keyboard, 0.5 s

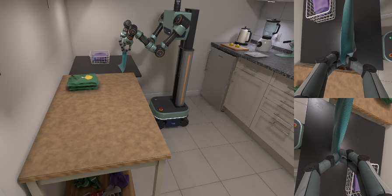R -244 452 1874, -21 89 -41, -84 -38 -39, 0, tips 0 -17 144, 12 -2 144, -12 -2 145. L -196 447 1667, -38 87 31, 92 34 17, 0, tips 0 10 145, 12 -3 148, -12 -4 146. Base. Camera 632, 3 50 87, 100 -5 0

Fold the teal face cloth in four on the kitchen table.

R> d29 f29 w4 k2 l3 L> d28 f29 w4 i3 l4
